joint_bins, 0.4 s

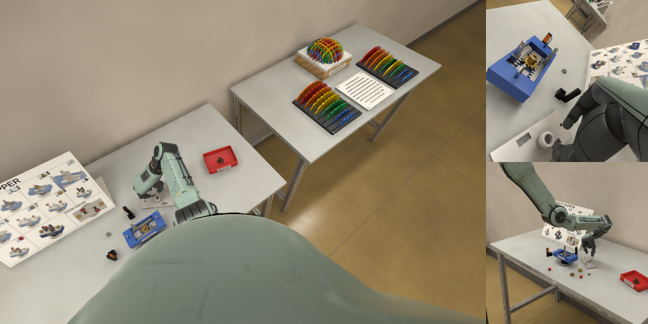R joints -20 29 50 39 -77 -103, 570 312 71, 13 5 -99, -38 92 0, 16, tips 19 32 149, 20 80 150, 8 52 89, -14 48 80. Torso joints 842. Base. Camera 99 -10 988, 53 -8 -85, -15 -99 0

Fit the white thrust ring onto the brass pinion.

128 131 102 132 145 113 36 128 128 128 128 128 128 128 128 128 128 128 128 128 128 128 128
